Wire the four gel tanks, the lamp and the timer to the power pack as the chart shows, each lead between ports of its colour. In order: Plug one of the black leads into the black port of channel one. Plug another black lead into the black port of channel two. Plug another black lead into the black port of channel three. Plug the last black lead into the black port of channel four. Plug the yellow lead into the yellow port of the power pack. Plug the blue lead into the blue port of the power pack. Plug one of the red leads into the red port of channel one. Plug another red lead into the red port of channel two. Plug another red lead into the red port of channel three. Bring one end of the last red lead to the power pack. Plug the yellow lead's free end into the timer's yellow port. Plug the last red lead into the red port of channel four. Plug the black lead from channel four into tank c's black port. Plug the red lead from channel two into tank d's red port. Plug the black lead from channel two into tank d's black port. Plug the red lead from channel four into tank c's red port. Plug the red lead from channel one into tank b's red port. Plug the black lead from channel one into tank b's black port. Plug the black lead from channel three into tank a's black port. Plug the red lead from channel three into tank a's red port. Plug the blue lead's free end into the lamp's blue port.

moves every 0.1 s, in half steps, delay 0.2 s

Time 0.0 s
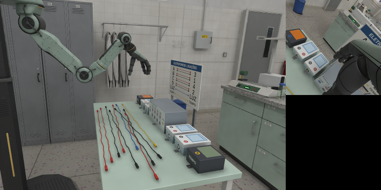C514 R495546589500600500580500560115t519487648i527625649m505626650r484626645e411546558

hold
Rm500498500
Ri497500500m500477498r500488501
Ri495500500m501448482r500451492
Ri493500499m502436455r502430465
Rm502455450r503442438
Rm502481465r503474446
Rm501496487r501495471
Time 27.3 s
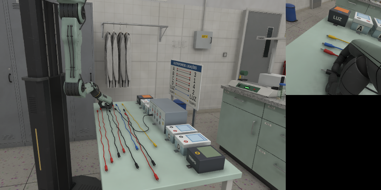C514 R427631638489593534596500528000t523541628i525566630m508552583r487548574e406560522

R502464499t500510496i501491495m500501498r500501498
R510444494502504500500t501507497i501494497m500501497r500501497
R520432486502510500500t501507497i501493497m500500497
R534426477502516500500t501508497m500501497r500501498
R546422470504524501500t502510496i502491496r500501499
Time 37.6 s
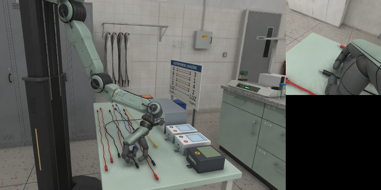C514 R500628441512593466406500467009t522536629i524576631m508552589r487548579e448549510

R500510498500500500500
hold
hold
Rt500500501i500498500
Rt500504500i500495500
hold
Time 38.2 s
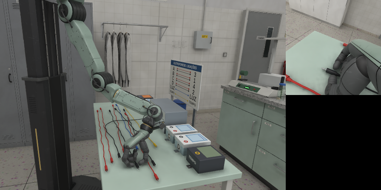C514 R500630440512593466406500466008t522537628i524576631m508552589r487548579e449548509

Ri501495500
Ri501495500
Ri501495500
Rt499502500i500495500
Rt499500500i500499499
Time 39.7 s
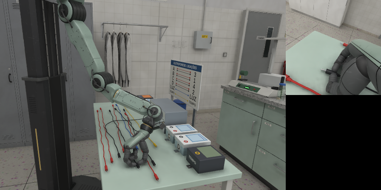C514 R500630440512593466406500466000t522542628i525567630m508552580r487549571e449548509

R504446509500496500500t501506497i501494497m500501498r500501498
R510434521500492502500t501507497i501493497m500501498r500501498
R516426537498488501500t501509496i501492496m500501498
R521422550498482501500t501510495i502490494
R521426560500478500500t502512494i503489493r500500499
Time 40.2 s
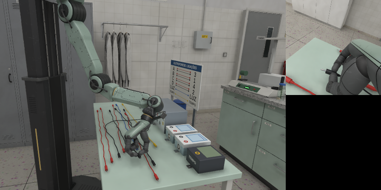C514 R502615445514593467408499461000t522542628i525566631m508554577r487551568e443552514

R521432567500476500500t502514493i503487492
R519444576502472500500t502515492i502486492
R517458586502468500500
R516474592504464499500
R515484596506462499500
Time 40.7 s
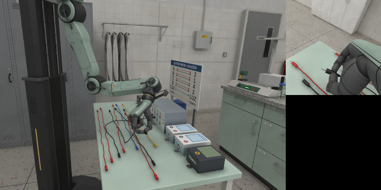C514 R508598465522593472421500439000t522543628i525566630m508554576r487551567e435556524

R510492597506460499500
R510496599506460499500
R510500599506460499500
R508502598507458497500
R506506596507458497500
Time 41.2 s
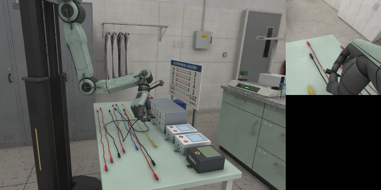C514 R511595490529594485445503416000t522543628i525566630m508554576r487551567e425559529

R506508596508460500500
R506512598508460500500
R506516598509458498500
R502526595508458500500
R501536591508460500500
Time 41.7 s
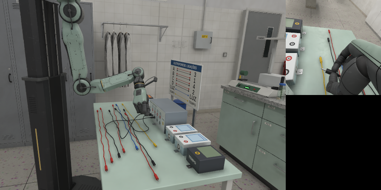C514 R513598520532594504485509402000t522543628i525566630m508554576r487551567e413560532

R501550584508464502500
R501560576508466502500
R499566566508470502500
R499564555508476502500
R511552542506484501500
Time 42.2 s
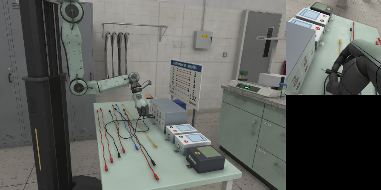C514 R513610541528594518515514402000t522543628i525566630m508554576r487551567e408560532

R520538527504492501500
R517520514
hold
Rt502513493i502488493
Rt502509496i502492496m500500499r500501499
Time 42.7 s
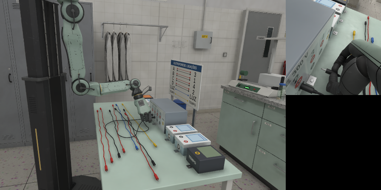C514 R516620550524594523525517405000t522543628i525566630m508554576r487551567e411560533

Rt501506497i501495497
hold
R508502502500498502500
R517506506i501494497r500500501
R521506507500500502500
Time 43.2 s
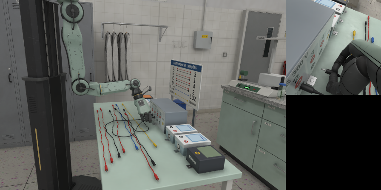C514 R516620550524594524525518405000t522543628i525566630m508554575r487552566e411560533

R517502506
R514500503
R510500502
R508498502
R507500504
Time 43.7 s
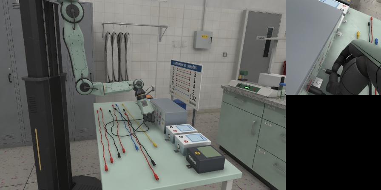C514 R521621551523594523525518405000t522542628i525566630m508554575r487552567e416560535

R507502504
R507500504
R506500501
Rt502508496i501493496m500500501
R503500503t502510495i502491495
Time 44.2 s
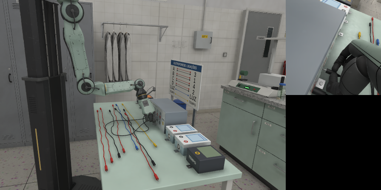C514 R523621552523594523525518405000t522543628i525566631m508554575r487552567e418560535

Rt502511494i502490494
Rt503513493i503488493
Rt503515492i503486492
R509498504
R515496508
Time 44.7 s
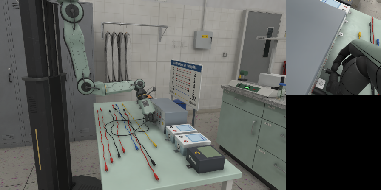C514 R523622552523595523525518405000t523543628i527567631m508554576r487552567e418560535

R515498508
R515498508
R519496508
R521498509
R519498508
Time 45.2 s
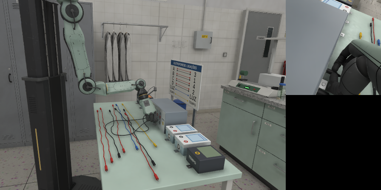C514 R524621552523595523525518405000t521543628i525567630m508554576r487552567e420559536

R515498508
hold
R515496508
hold
hold
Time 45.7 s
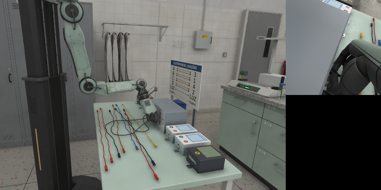C514 R525621553523595523525518405000t521543628i525567630m508554576r487552567e421559537

R509498506
R505498503
hold
hold
R503498503t503510495i502490495
R500498502t501503499i501497499
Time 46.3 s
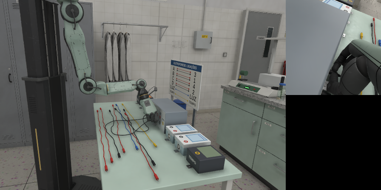C514 R525621553523594523525518405000t522543628i525566630m508554576r487552567e420559536

Rt499500500i500501500
R500496502t500499500
R495480497
R488460491t500498499i500500499
R473438492502496499500t500496500i500502499
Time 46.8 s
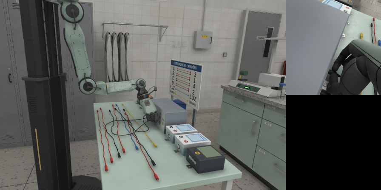C514 R525620553523594524525518405000t522542628i525569631m508554576r487552567e420559536

R459424499505492497500t500493501i499508500m500499506r500498505
R451420526514482495500t500495501m500500507r500496508
R448422554520472494500t500498500m500500507r500497508
R449440570524462493500m499500507r500499506
R453462579525454491500t501500500r500500504
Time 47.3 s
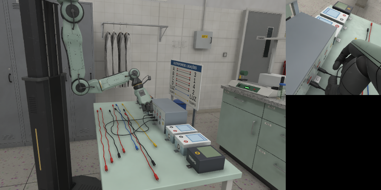C514 R514599558523591535538525411010t522536628i524576631m508554583r487549575e408560531

R454478582521450490500m500499504r500500503
R457490580518448492500t500500501
R457496578512446491500m500500502
R456498574507446487500m500500501
R455502570503446486500
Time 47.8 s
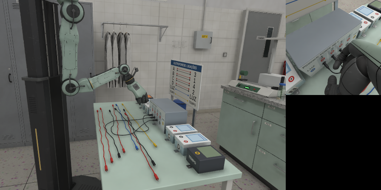C514 R500593581507582557576533443009t522536629i524576631m508552589r487549579e396560526

R454508567499448485500
R452516567494448482500
R450526564490450481500
R445546559488452481500
R444566555486452480500
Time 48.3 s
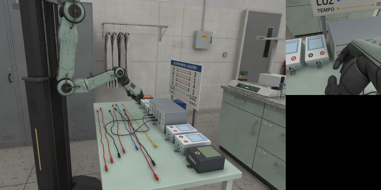C514 R487596599492585552597518486009t522536629i524576631m508552589r487549579e391559521

R446580547486456482500
R450586540487462485500
R458574529491470488500
R466558521492476490500
R481532510497486493500
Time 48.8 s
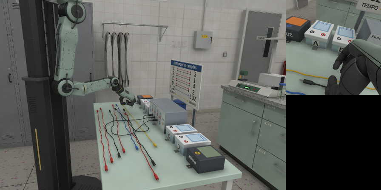C514 R473616611489593536597502523009t522536629i524576631m508552589r487549579e392559516

R493510503
hold
hold
R499510514
R495522530
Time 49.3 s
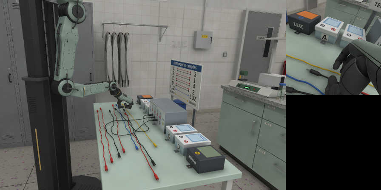C514 R470620612490593535596500528009t522536629i524576631m508552589r487549579e392558515

R493526537
R491526539
R490524533
R493524523
R497520514
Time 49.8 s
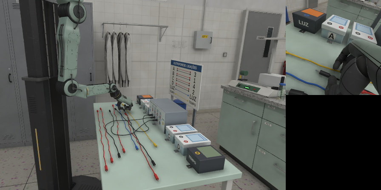C514 R468627621490593534596500528009t522536629i524576631m508552589r487549579e398560519

R496516507
R500510502
hold
R498504500498500501500
hold
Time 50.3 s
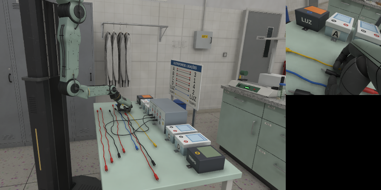C514 R468630623490593535596499528008t522536629i524575630m508552589r487549579e399560521

Ri499501502
Rt500501500i499500501
Rt500505500i500496501
hold
Ri500500501
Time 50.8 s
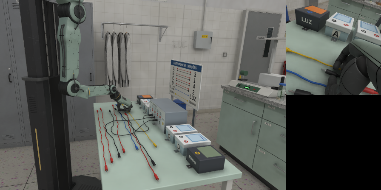C514 R468630623490593534596500528007t522538629i524575630m508552589r487549579e399560521

Rt500502500i500502500
Rt500502500i500502500
Rt500503500
Rt500503500
Rt500504500
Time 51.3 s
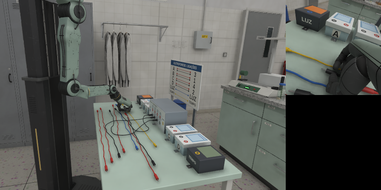C514 R468630623490593534596500528002t522542629i524575630m508552589r487549579e399560521

hold
Rt500503500
Rt500503500
Rt500503500
Rt500503500
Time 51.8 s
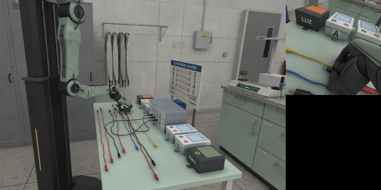C514 R468630623490593534596500528000t522547629i524575630m508552589r487549579e399560521

Rt500500499i500499501
Rt500502498i500497500m500500497r500500497
Rm500500496r500500496
Ri500497499
Rm500500496r500500497
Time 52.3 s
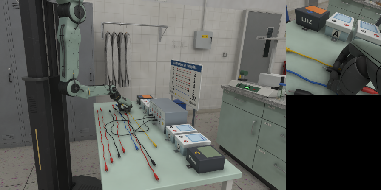C514 R468630623490593534596500528000t522549628i524574630m508553587r487549577e399560521

Rm500500496r500500497
Rm500500496r500500497
R498502500t501503498i501496499m500500496r500501497
R498488500m500500498
R500468498t501504498i501495499m500500501r500501500
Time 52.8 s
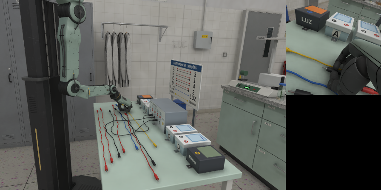C514 R468630623490593534596500528000t522549628i524574630m508553581r487549572e399560521

R506448491502504500500
R515434481502510500500t501506497i501494498
R524426467502518500500i501494497
R533424456504524501500t501507496i501493497
R539428447503528503500t501508496m500500499
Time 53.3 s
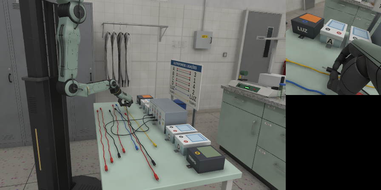C514 R471615619492593536598500521000t523549628i524573630m508553582r487550572e397559518

R541436440503532503500i501492496
R545448430501538502500t501509495r500500499
R549462423501542504500t501510495i502491496m500500499
R550476419501544506500
R551486415499546506500t501511494i502490495m500501499r500501499
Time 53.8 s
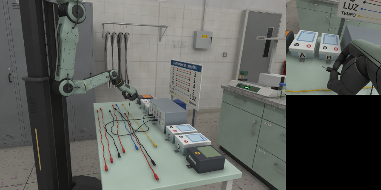C514 R483599602502591541599503488000t523549628i524573630m508553581r487550571e392559517

R549494413499546506500i501488494m500501499
R549498413499546506500
R547502412499548506500t501512493i502487494m500500498r500500499
R547504412499548506500
R547508412499548506500t502513492i503486493r500500498
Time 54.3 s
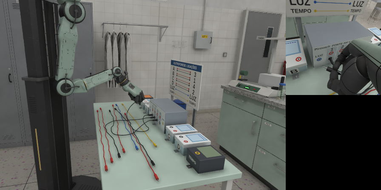C514 R497597577513591538584510447000t523549628i524573630m508554579r487551570e391559521

R545514412499548506500
R543522413497548505500t502515491i503486492m500500499r500501499
R538532414496546507500
R535544420498542508500
R531558427498538508500
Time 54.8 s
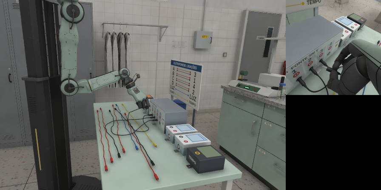C514 R509602553523593530553514416000t523550628i524573631m508553577r487552568e398560528

R525566438498534508500
R522564450499528506500
R528552469499518504500
R531536489500510502500
R521520499i502485492m500501499r500500499
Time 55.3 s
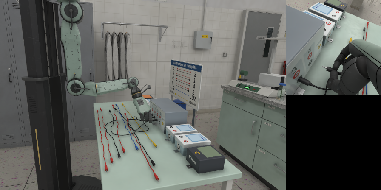C514 R517618538524594524527518405000t523550628i524573631m508553577r487552568e407560531

hold
Rt502513492i503487493
Rt501509495i502491495m500500499
Rt500506497i501493497
hold
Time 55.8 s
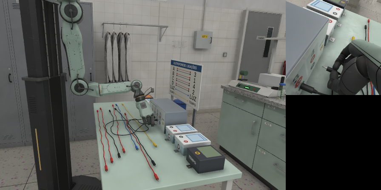C514 R519620538524594524525518405000t523550628i524573631m508554576r487552567e410560532

R505502505
R515502516498500501500
R521502517
R518502510500500502500
R515500506t501507496i501493496
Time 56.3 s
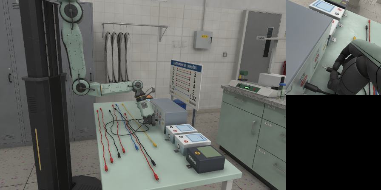C514 R522620540524594523525517405000t522549629i524573631m508554575r487552567e412560532

R510500502
R508500502
R508500502
R508500502
R508500502
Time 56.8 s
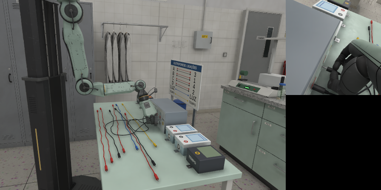C514 R525621541523595523525517405000t522549628i524573630m508554575r487552567e417560534

R508500502
R506500501t502509495i502491495
Rt502510494i502489494
Rt502512493i502488494
Rt503513492i503486493
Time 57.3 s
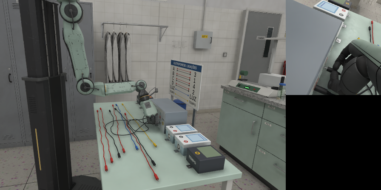C514 R526621541523595523525517405000t522549628i524573630m508554575r487552567e418560534

R506500501t503515491i503485492
R511500505
R515500506
R515500506
R517498508
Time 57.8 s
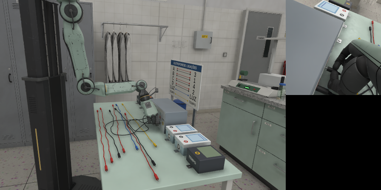C514 R527621542523595523525517405000t522550628i524573630m508554575r487552567e419560534

R519498508
R521498509
R519498508
R513500507
hold
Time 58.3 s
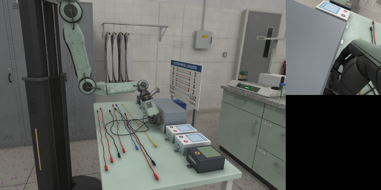C514 R529621542523595522524517404000t520550627i524574630m508554575r487552567e421559535

R515500506
hold
R513500505
R507500504
R506500501
hold
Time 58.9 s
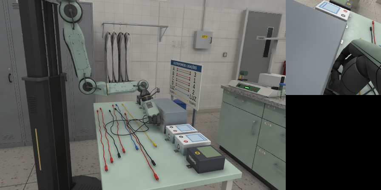C514 R529621542523595522524517404000t520550628i524574631m508554575r487552567e421559535

R505500503
hold
hold
R503502495t503507496i502492496
R503502488t500501500i500499500
R503502488t499500500i500501500
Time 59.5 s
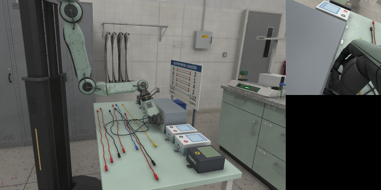C514 R529621542523595523524517404000t521550628i524573630m508554575r487552567e421559535

R502500492t500500499
R496484491i500503500
R488462489t501501499
R473440492500496500500t501497499i499505500m500500501r500500501
R460426503500492498500t501491500m500499506r500498505
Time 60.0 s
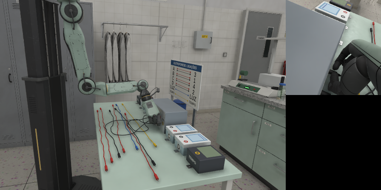C514 R528618540523595523525517405000t520546628i524575630m508554575r487552567e419560534

R452422532499484496500t501491501i499502500m500499507r500497508
R447424562499474494500t501494501i500499500m500500507r500497508
R446434582501464494500i500498500m500500507r500499506
R447450594501458494500i500498500m500500506r500500504
R449466603501456494500t500499500m500499505
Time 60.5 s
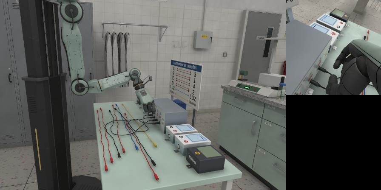C514 R516598549524594526540515410009t522538629i523578630m508553583r487548576e406560531

R450476609501454496500i500499500m500500502r500500502
R451484612503452497500m500500501r500500501
R453492612503450495500
R451496612503450495500m500500501
R449498611503452495500
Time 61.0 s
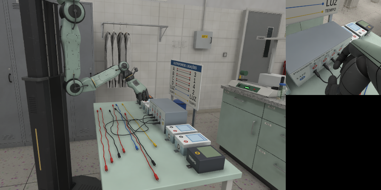C514 R503590575517593533571512431009t522537629i523577631m508553589r487548580e401560528

R449500613503452495500
R449504613503452495500
R447510611503452495500
R448516609501452494500
R446528607501454494500
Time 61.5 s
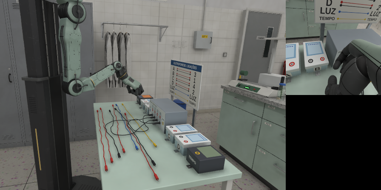C514 R488590609505592539596506474009t522537629i523576631m508553590r487548580e403560527

R445540602501458494500
R450560593501460496500
R454576582499464498500
R457582568499470498500
R462580557498474500500
